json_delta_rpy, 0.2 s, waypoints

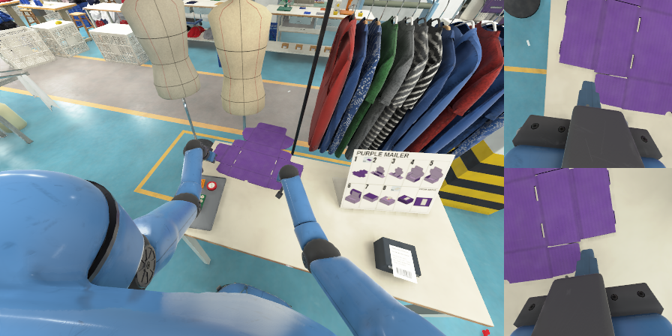R 669 34 58, 47 0 -88, -1 -100 0, 0. L 674 462 59, 47 -1 -88, -2 -100 0, 0. Camera 102 25 833, 59 21 -78, 33 -94 0

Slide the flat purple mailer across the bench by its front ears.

{"right": {"position": {"x": 0.4, "y": 1.3, "z": -5.4}, "rotation": {"roll": -0.2, "pitch": -0.1, "yaw": -0.3}}, "left": {"position": {"x": 0.9, "y": -1.2, "z": -5.3}, "rotation": {"roll": 0.0, "pitch": -0.1, "yaw": 0.0}}}
